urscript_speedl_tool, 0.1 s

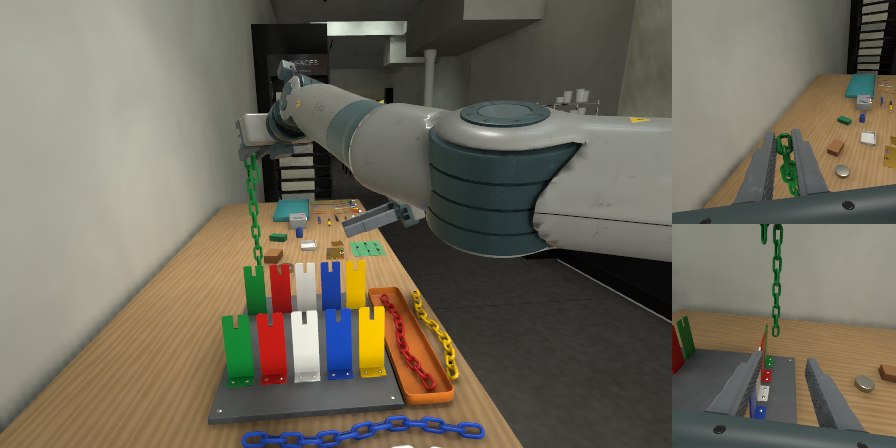R 24 242 840, -94 32 -8, -7 5 100, 56. L -177 60 778, -53 32 78, 83 0 56, 20. Camera 437, -1 27 96, 100 3 0

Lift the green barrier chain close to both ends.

speedl(in_tool([0.000, 0.000, 0.000, 0.00, 0.00, 0.00]), a=5) # right
rq_move(143) # right
speedl(in_tool([-0.001, -0.033, -0.011, 0.00, 0.00, 0.00]), a=5) # left
rq_move(227) # left
